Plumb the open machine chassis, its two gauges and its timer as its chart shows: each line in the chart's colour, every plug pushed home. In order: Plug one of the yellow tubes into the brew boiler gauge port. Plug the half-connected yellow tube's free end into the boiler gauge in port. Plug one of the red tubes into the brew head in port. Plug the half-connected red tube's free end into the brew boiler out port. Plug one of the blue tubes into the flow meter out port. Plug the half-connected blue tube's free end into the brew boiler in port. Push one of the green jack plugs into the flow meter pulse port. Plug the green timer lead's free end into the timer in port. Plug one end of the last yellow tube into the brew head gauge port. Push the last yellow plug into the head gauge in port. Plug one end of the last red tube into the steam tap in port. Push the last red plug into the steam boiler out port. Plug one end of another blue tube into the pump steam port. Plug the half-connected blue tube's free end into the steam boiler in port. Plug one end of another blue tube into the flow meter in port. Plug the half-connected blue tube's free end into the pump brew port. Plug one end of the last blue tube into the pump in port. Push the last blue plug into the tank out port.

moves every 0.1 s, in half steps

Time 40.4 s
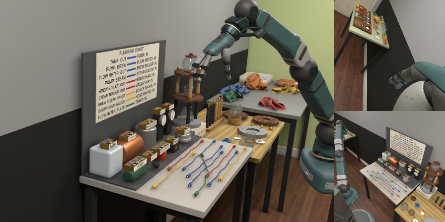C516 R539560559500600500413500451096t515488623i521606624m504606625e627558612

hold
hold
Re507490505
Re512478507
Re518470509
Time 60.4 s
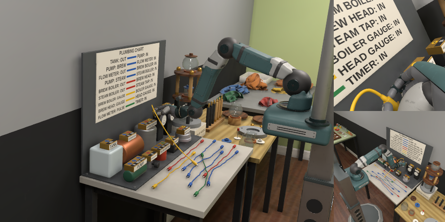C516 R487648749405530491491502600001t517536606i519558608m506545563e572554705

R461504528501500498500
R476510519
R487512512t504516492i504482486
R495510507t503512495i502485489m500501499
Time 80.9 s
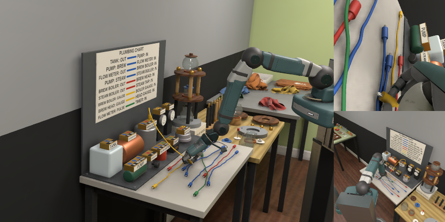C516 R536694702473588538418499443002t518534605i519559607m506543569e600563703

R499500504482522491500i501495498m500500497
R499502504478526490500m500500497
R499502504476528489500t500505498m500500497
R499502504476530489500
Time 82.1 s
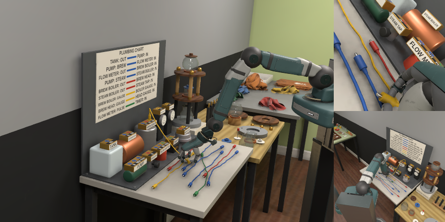C516 R536696703498600496400498505003t518534606i519559608m507544563e599563707

R499504502477532504500
R499504502477530504500
R499504502477530504500
R499506502477530504500
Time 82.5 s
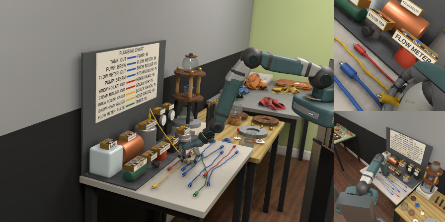C516 R536697703493598481404498527002t517535605i519559608m507544563e599564708

R499506502478528507500
R499506502481524506500
R499506502485518505500
R499508502489514502500
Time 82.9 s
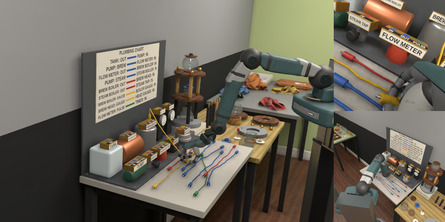C516 R536697703485594470409499542002t517535605i519559608m507544563e599565709

R499508502493508502500
R500506500497504501500
hold
hold
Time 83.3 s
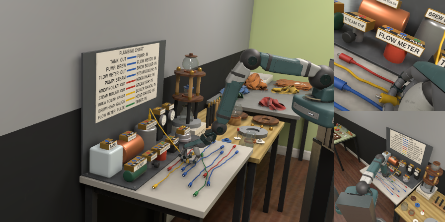C516 R536697702484593468410500545002t517535604i519559608m507544563e599565709

hold
hold
R500492500t502506498i501492496
R499474504t502513495i502486492m500500501
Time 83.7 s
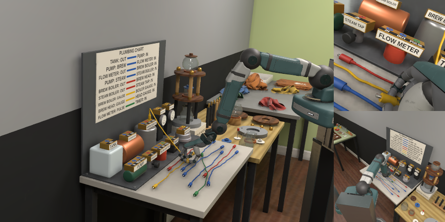C516 R536695702484593468410500544002t517535605i519559608m507544563e599565709

R499456508504496501500t503519490i503481488
R502444511509492505500
R501438520514488508500t503519490i502481488m500501499
R502434529521484508500i503481488
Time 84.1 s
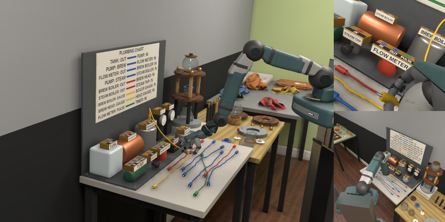C516 R536684706482595474408493539000t517537605i519558608m506545563e601555710

R504424540530478511500
R507412550539472515500
R505406553545470517500
R507406554547472516500
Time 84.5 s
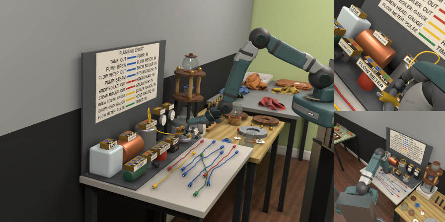C516 R537666717475597497404475516000t517537605i518558608m506545563e608541714

R506412556548472514500
R506418556551474513500
R506428556553476512500
R506438556553478512500
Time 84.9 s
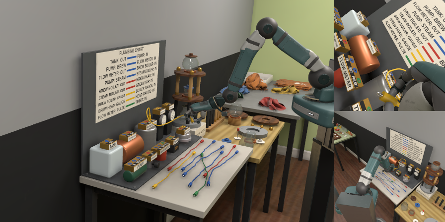C516 R538649729464589526407466487000t517537605i518558608m506545563e615530717

R506448556554480510500
R506458556556482511500
R508468559557484509500
R508478559557486507500
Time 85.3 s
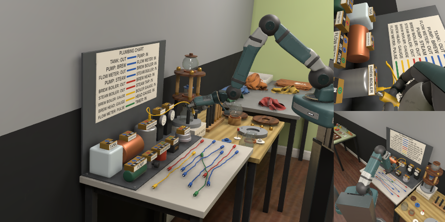C516 R539640742453571553412470462000t517537605i518558608m506545563e619526721

R508486559557488507500
R505492560559490508500
R500496562560492506500
R493498564559494503500
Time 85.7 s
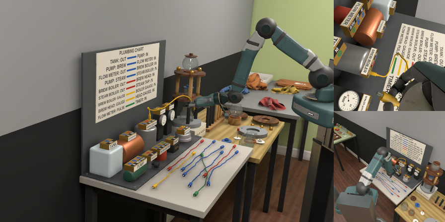C516 R539637755446542573417486446000t517537605i518558608m506545563e617530726

R475498565555496502500
R455498566547498501500
R436500557530500501500
R423502545515500501500
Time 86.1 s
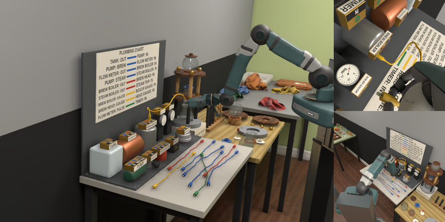C516 R529636767445520581417502444000t517537605i518558608m506545563e613538731

R416502536
R414502534500500500500
R413502531
R413502531498500499500
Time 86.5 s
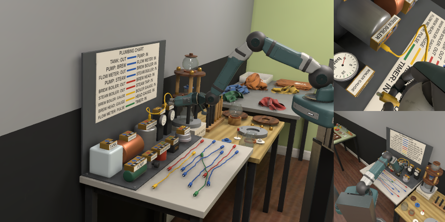C516 R511637775446518582417502444000t517537605i518558608m506545563e609547733

R417500528
R424500525
R440500518
R453504512
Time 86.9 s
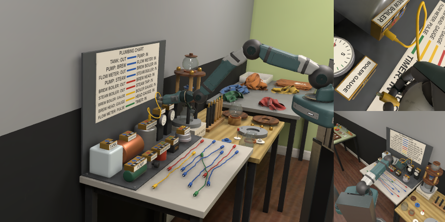C516 R497637781446519582417503445000t517537605i518558608m506545563e606557734

R468508505
R480512501
R492510499
hold
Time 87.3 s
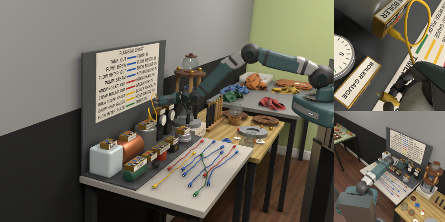C516 R493639781446519582417502445000t517537605i518558608m506545563e604562735

R500500500
hold
R501500503499500502500
R501504503499500504500
R499506504497502507500
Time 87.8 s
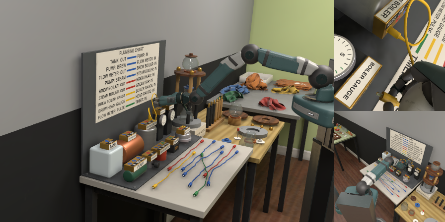C516 R493639782446519582417501445000t517537605i518558608m506545563e604562735

R496508505495502513500
R496510505494502517500
R498512506494502517500
R499508504494502517500t502518489i504481486
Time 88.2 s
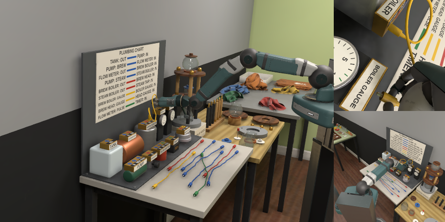C516 R493641783445516582416489446000t517537605i518558608m506545563e603568736

R499506504496500511500
R499504502497500507500
hold
R500502500
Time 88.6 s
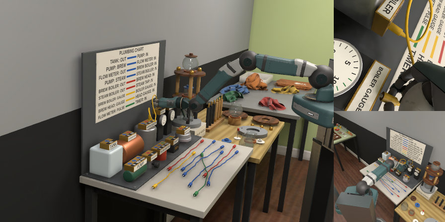C516 R492642783445515582417484447000t516537604i519558608m506545563e603571736

hold
hold
R500500500496500500500
R500502500492500503500
R500504500
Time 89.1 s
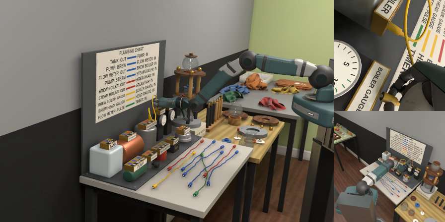C516 R492642783445517582417482448000t516537604i519558608m506545563e603571736

R500508500495500502500
R503508499
R505510498
R505514498t503517491
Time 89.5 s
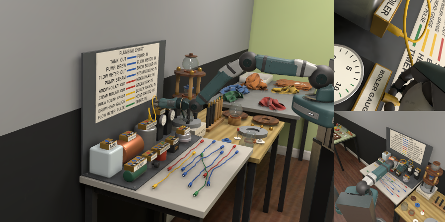C516 R493644783445518581417479448000t516537604i519558608m506545563e603572736

R505516498
R507520498
R508524501
R506528500
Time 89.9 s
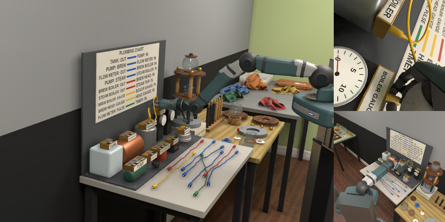C516 R493645783445517581417479448000t513539603i519558608m506545563e603573736

R506532500t506514493i504480486
R507536498t508514493i504481487
R507534498501500496500
R508532497
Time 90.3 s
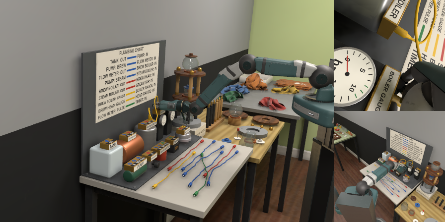C516 R494647784445517582417479449000t513541603i518557608m506546562e603576737

R505526491
Rt506516491i505480486
hold
Rt506519488i505478482
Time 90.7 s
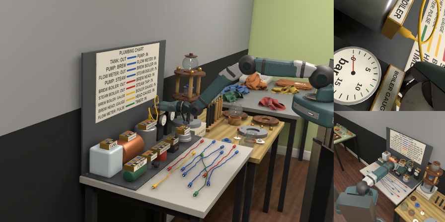C516 R494648785445517582417479449000t515542604i519554609m506546562e603576737

R506518485t507522484i506477478
R505518481499498497500
R507518477t508524483i507475476
R506518474t508524482
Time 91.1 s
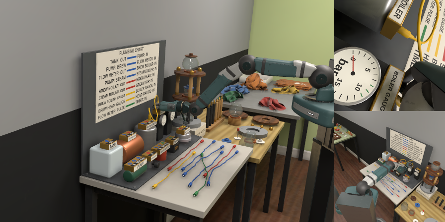C516 R494648785445518582417479449000t514542604i519552610m506546562e603576737

R507518477501498498500
Rt509526480i507475474
hold
R507518477
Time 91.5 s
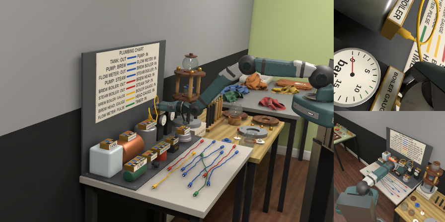C516 R494648784445517582417479448000t514543606i519551610m506546562e603576737

R508518479
R505510481t508525480i506476476
R505502482t508524482i506477478
R503494482t508524483i506478479
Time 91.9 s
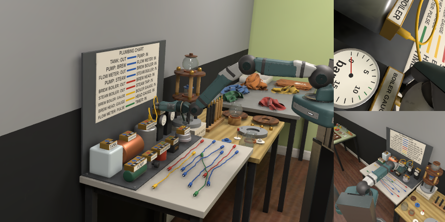C516 R493648784445517582417479448000t513542606i519550610m506546562e603576736

R503486486t508523483
R502480488i505480479
R501472492
R503476499t509522484i505483483
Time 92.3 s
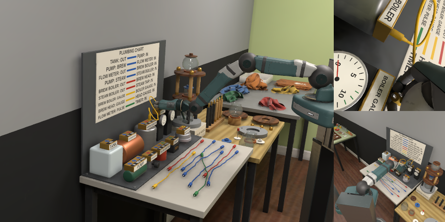C516 R493644781444517581417480447000t512544605i520546607m507546562e603572736

R498484512t509520486i504484485
R498492512498502499500
hold
R501498498500500500500
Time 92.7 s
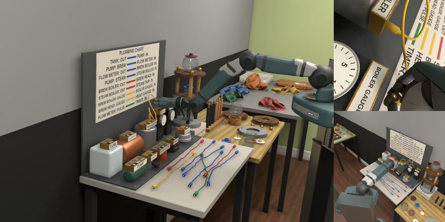C516 R493642783445518581417480448000t512544605i520546607m507546562e603571736

hold
R498502499
R499502497
R500492496
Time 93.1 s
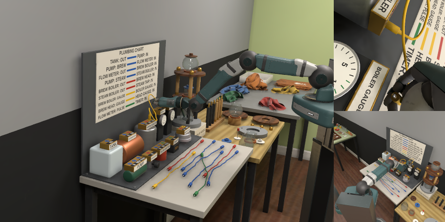C516 R492642783445518581417480448000t512544605i520546607m507546562e603571736

R501478498i504485486
R508470497
R518470492
R536478484
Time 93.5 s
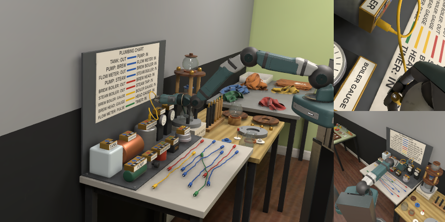C516 R494637782445518581417480448000t512544605i520546607m507546562e604565736

R555488478500500500500
R573494472
R585498468
R592498467500500500500
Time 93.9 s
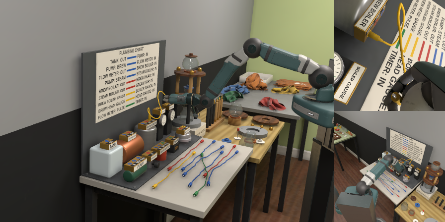C516 R508635776444518581417480447000t512544605i520546607m507546562e607553734

R596498468
R596498468
R596500466
R593502463498500499500
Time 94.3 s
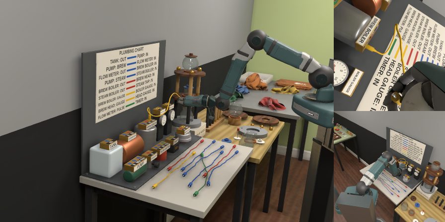C516 R527635768444518581418480447000t512544605i520546607m507546562e610544733

R588506459493498497500
R569518449481496493500
R539534436468494490500
R511546427456494485500
